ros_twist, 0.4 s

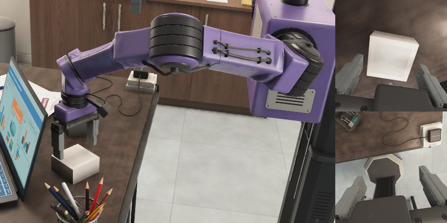R 460 -167 1099, 0 0 -100, 0 -100 0, 94. L 545 200 824, 0 0 -100, -58 -81 0, 94. Camera 274 1230 1484, 4 -89 -46, -99 -10 9

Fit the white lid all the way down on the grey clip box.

right_twist: {linear: {x: 0.000, y: 0.000, z: 0.000}, angular: {x: 0.00, y: 0.00, z: 0.00}}
right_gripper: {position: 0.094}
left_twist: {linear: {x: 0.001, y: 0.001, z: -0.079}, angular: {x: 0.00, y: 0.00, z: 0.00}}
left_gripper: {position: 0.094}
